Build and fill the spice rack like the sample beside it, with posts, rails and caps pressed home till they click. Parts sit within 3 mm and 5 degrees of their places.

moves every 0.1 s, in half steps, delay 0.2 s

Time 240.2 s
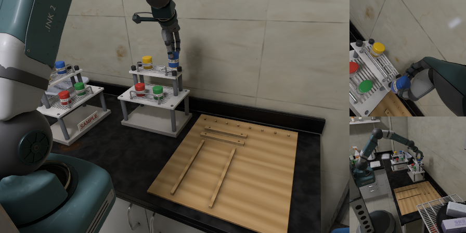C532 R494573471507600497527501596033t515521624i524570626m507569626e456487368

R476522538
R489526518
R498516504
Rt502517497m499492497
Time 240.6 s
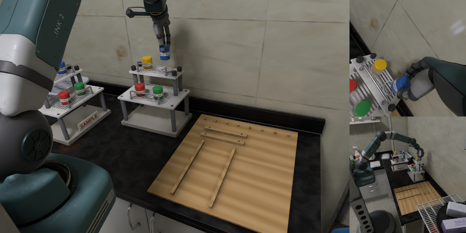C532 R486573484507600497520502598033t515521624i524570626m507569626e455493376

R499500498
hold
hold
hold
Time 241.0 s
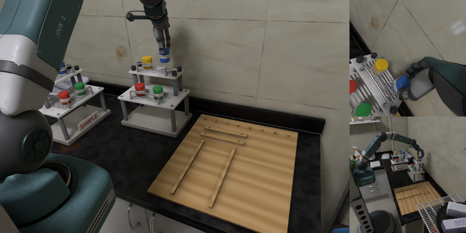C532 R486575485507600498521501598033t516521624i524570626m506569625e455494377

R499512498503496498500
R498524497505494494500
R496528498505494494500
R497522500504496495500
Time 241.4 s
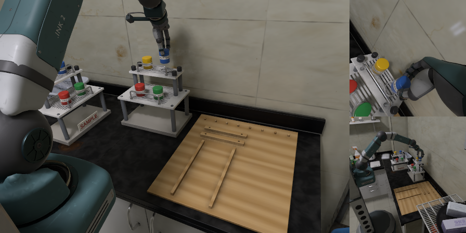C532 R486576485508600499519499598033t516521625i524570626m506569625e455494377

R499522498
R500520500
R500522500500500500500
R500520500
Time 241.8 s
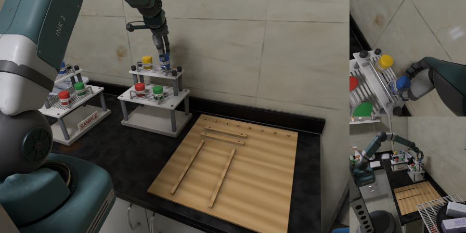C532 R485581484511599501516497599033t516521625i524570626m506569625e455494377

R499514498
hold
R500500500
hold
